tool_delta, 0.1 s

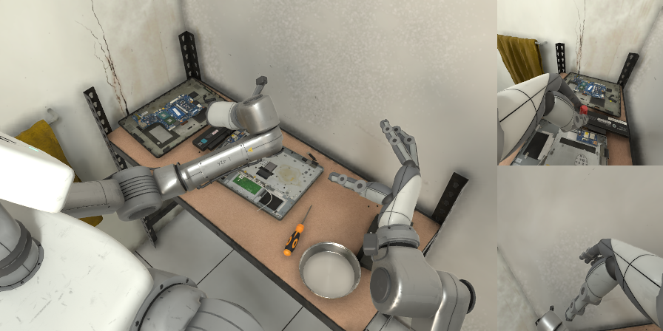R 164 556 486, -50 10 86, 77 -40 50, 104, tips 9 -10 133, 25 112 135, 7 113 135, -11 113 131. L -103 827 881, 7 79 61, 99 3 -15, 1, tips 17 -38 134, 18 -63 137, 7 -48 69, -11 -36 71. Camera 951, -4 77 64, 100 5 0

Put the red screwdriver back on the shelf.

R501500501500500500500 L502496500475502532499t506482494i503522491m500500500r500499499
